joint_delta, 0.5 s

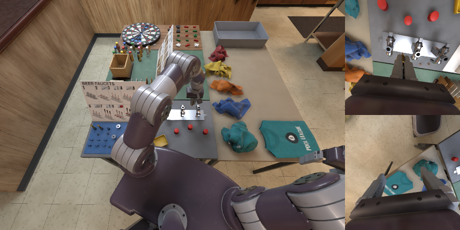R joints 43 20 4 114 0 41 -43, 323 -434 360, 0 0 -100, 0 100 0, 94. L joints -7 48 27 69 0 36 31, 531 129 181, 2 0 -100, -40 91 -1, 8. Torso joints 918. Base. Head 25 60. Camera 4 26 921, 45 21 -87, 42 -91 0

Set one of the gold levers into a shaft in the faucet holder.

R500501500499500500500500 L485524489476499512515498 B500500500
